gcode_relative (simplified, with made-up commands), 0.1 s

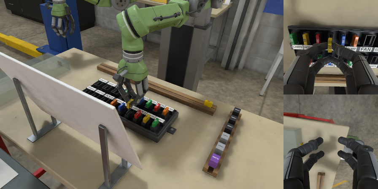R 415 -451 116, 0 0 -100, -99 -17 0, 32, tips 18 -24 146, 18 24 146, -18 24 146, -18 -24 146. L 641 137 93, -2 0 -100, 1 -100 0, 1, tips 18 6 146, 18 -11 146, -18 -4 145, -18 4 145. Base. Camera 1112 459 530, -69 -42 -59, -54 84 4

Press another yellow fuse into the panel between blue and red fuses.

T1 G91 G1 X0.0 Y0.0 Z0.0 A0.0 B0.0 C0.0 S32.7
T2 G91 G1 X-0.2 Y-0.1 Z-1.2 A0.0 B0.0 C0.0 S0.0
